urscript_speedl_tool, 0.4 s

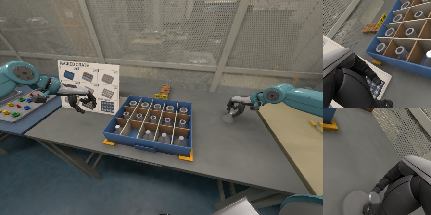R 398 427 439, -1 100 0, -31 0 95, 10, tips 15 28 125, 15 64 125, 7 43 74. L -342 333 374, 0 100 0, -63 0 -78, 20, tips 15 -22 124, 15 -71 125, 7 -43 74. Base. Head -18 41. Camera 1349, 0 66 75, 100 0 0

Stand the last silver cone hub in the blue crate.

speedl(in_tool([0.002, 0.000, -0.020, 0.00, 0.00, 0.00]), a=5) # right
rq_move(255) # right
set_thumb([0.002, 0.036, -0.010]) # right
set_index([0.004, -0.028, -0.010]) # right
set_middle([0.000, 0.000, -0.008]) # right
speedl(in_tool([0.000, 0.000, 0.000, 0.00, 0.00, 0.00]), a=5) # left
rq_move(203) # left
set_thumb([0.000, 0.000, 0.000]) # left
set_index([0.000, 0.000, 0.000]) # left
set_middle([0.000, 0.000, 0.000]) # left
set_base([0.000, 0.000, 0.000])
set_head([0.00, 0.00])
